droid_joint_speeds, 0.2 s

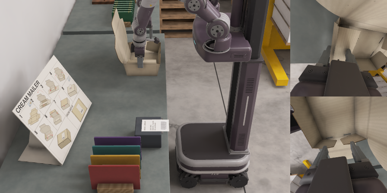R joints -3 25 26 103 0 26 -84, 422 -167 102, 0 0 -100, 100 -4 0, 74. L joints -12 44 1 113 27 22 -15, 434 69 79, 0 -18 -98, -3 -98 17, 49. Torso joints 712. Base. Camera 357 1808 1103, 3 -81 -58, -100 -1 -3

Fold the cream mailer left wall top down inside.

[-0.01, 0.09, 0.07, -0.02, 0.01, -0.13, 0.00, 0.25, 0.00, 0.00, 0.00, 0.00, 0.00, 0.00, 0.00, 0.47, 0.000, 0.000, 0.000, 0.00]
